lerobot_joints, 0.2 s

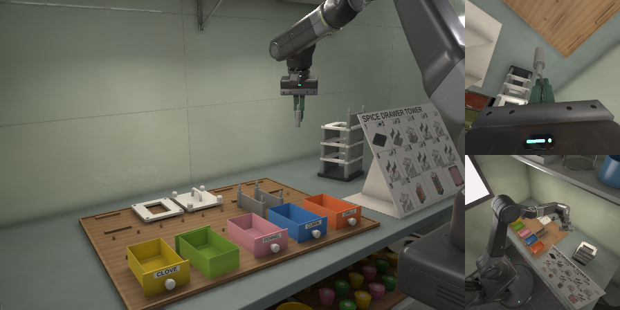R joints 6 45 65 -13 60 50, 688 -170 249, 18 -21 -96, 77 64 0, 3. Torso joints 515. Base. Camera -141 702 410, 78 -57 -24, -59 -80 -3
{"j1.pos": 5.8, "j2.pos": 44.6, "j3.pos": 64.5, "j4.pos": -12.7, "j5.pos": 59.5, "j6.pos": 49.6, "grip.pos": 3, "t1.pos": 515.4, "forward.pos": 0.0, "left.pos": 0.0, "turn_left.pos": 0.0}

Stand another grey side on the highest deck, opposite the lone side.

{"j1.pos": 9.8, "j2.pos": 47.6, "j3.pos": 56.9, "j4.pos": -12.9, "j5.pos": 65.0, "j6.pos": 52.1, "grip.pos": 0, "t1.pos": 515.4, "forward.pos": 0.0, "left.pos": 0.0, "turn_left.pos": 0.0}
